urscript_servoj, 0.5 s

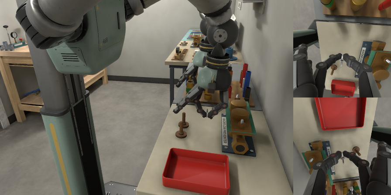R joints 118 24 -122 109 -64 23 -9, 479 -118 140, -9 1 -100, -100 -1 9, 0, tips 0 -9 145, 23 92 138, 0 8 146, -23 90 140. L joints 116 26 -120 115 -65 19 -4, 445 114 130, -9 0 -100, 100 -2 -9, 0, tips 0 10 145, 23 -91 139, 0 -7 147, -23 -89 140. Torso joints 763. Base. Camera 483 -725 468, -28 86 -42, 96 28 -5
servoj([2.0544, 0.4244, -2.1225, 1.8940, -1.1199, 0.3980, -0.1626]) # right
rq_move(255) # right
set_thumb([0.000, -0.009, 0.145]) # right
set_index([0.023, 0.092, 0.138]) # right
set_middle([0.000, 0.008, 0.146]) # right
set_ring([-0.023, 0.090, 0.140]) # right
servoj([2.0320, 0.4471, -2.0868, 2.0104, -1.1293, 0.3357, -0.0776]) # left
rq_move(255) # left
set_thumb([0.000, 0.010, 0.145]) # left
set_index([0.023, -0.091, 0.139]) # left
set_middle([0.000, -0.007, 0.147]) # left
set_ring([-0.023, -0.089, 0.140]) # left
set_torso([0.763])
set_base([0.000, 0.000, 0.0000])

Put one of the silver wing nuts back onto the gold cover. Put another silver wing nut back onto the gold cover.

servoj([2.0390, 0.2435, -2.1764, 1.4656, -1.1595, 0.5831, -0.3886]) # right
rq_move(254) # right
set_thumb([0.000, -0.005, 0.143]) # right
set_index([0.023, 0.093, 0.137]) # right
set_middle([0.000, 0.001, 0.143]) # right
set_ring([-0.023, 0.093, 0.137]) # right
servoj([2.0559, 0.3086, -2.1609, 1.5878, -1.1648, 0.5330, -0.3432]) # left
rq_move(254) # left
set_thumb([0.000, 0.006, 0.143]) # left
set_index([0.023, -0.088, 0.140]) # left
set_middle([0.000, 0.001, 0.144]) # left
set_ring([-0.023, -0.089, 0.139]) # left
set_base([0.000, 0.000, 0.0001])
